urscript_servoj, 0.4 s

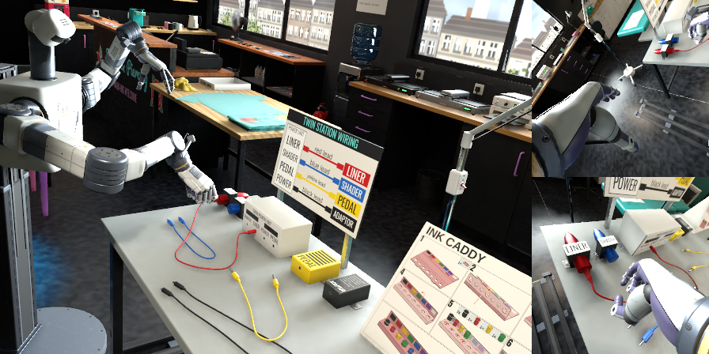R joints 82 27 -91 105 48 -79 104, 567 -20 51, 0 26 -96, 95 -29 -8, 10, tips 17 29 106, 18 65 108, 7 43 74, -10 40 66, -21 39 59. L joints 97 98 -40 135 107 -101 41, 300 360 322, 0 0 -100, -100 0 0, 96, tips 15 12 123, 21 -106 124, 4 -106 125, -13 -107 122, -28 -104 102. Torso joints 682. Base. Camera 805 -1512 726, -2 94 -35, 99 6 11
servoj([1.4369, 0.4764, -1.5839, 1.8361, 0.8409, -1.3823, 1.8198]) # right
rq_move(229) # right
set_thumb([0.017, 0.029, 0.106]) # right
set_index([0.018, 0.065, 0.108]) # right
set_middle([0.007, 0.043, 0.074]) # right
set_ring([-0.010, 0.040, 0.066]) # right
set_little([-0.021, 0.039, 0.059]) # right
servoj([1.6849, 1.7074, -0.7009, 2.3551, 1.8658, -1.7600, 0.7075]) # left
rq_move(0) # left
set_thumb([0.015, 0.012, 0.123]) # left
set_index([0.021, -0.106, 0.124]) # left
set_middle([0.004, -0.106, 0.125]) # left
set_ring([-0.013, -0.107, 0.122]) # left
set_little([-0.028, -0.104, 0.102]) # left
set_torso([0.682])
set_base([0.000, 0.000, 0.0000])

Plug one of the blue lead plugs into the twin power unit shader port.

servoj([1.4306, 0.6477, -1.5907, 1.9095, 0.8958, -1.1356, 1.4631]) # right
rq_move(228) # right
set_thumb([0.016, 0.028, 0.106]) # right
servoj([1.6851, 1.7071, -0.7008, 2.3542, 1.8655, -1.7608, 0.7066]) # left
